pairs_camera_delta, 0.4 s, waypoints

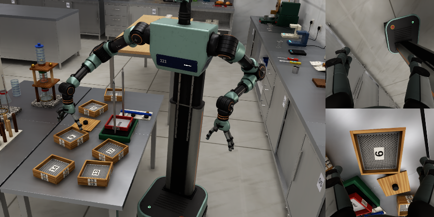R -560 98 1889, -5 89 46, -83 -29 48, 126, tips 0 -91 135, 12 91 136, -12 90 136. L 309 185 1703, -4 89 45, -76 -32 56, 126, tips 0 75 145, 12 -74 147, -12 -74 147. Base. Camera 1085, 4 -89 -45

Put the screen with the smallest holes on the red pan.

R: position x=-2 y=+31 z=+14 thumb thumb_x=+0 thumb_y=+0 thumb_z=-1 index index_x=+0 index_y=+0 index_z=+0 middle middle_x=+0 middle_y=+0 middle_z=+0 | L: position x=+0 y=+0 z=+0 rotation rx=+0.1 ry=-0.3 rz=-0.3 | base forward=+0 left=+0 turn_left=+0.0
